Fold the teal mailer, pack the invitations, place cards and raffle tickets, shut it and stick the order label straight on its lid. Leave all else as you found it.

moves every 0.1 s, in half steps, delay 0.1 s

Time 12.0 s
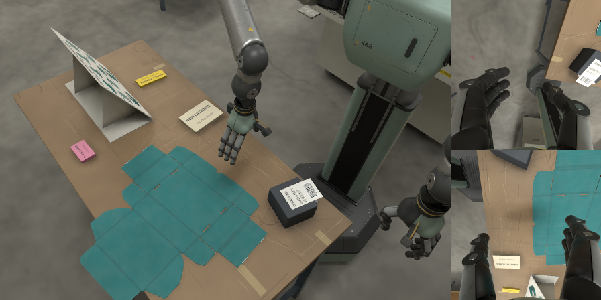C552 R514712423500600500436500423126t500425645i523574647m500574647r477574647e502618491 L605697339500600500429500570056t500538645i523464647m500464647r477464647e676600350

B507470496
B505479496
B503488498
B502495499
B506495499
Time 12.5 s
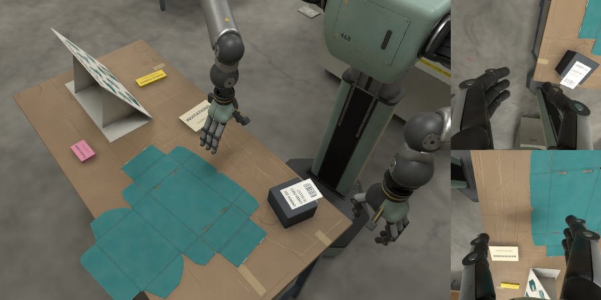C552 R500712433500600500435500424126t500425645i523574647m500574647r477574647e490618502 L590697348500600500430500571056t500538645i523464647m500464647r477464647e661600358

B515490497
B524483496
B531478494
B537472492
B543468491
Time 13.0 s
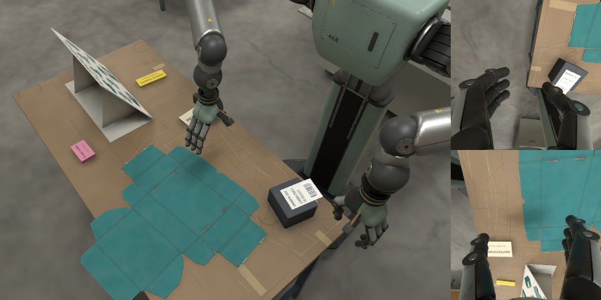C552 R486712433500600500434500425126t500425645i523574647m500574647r477574647e478618501 L574697346500600501431499573056t500538645i523464647m500464647r477464647e647600355

L504496504500500500500 B547465490
B550463489
B551462489
B551463490
B549464490
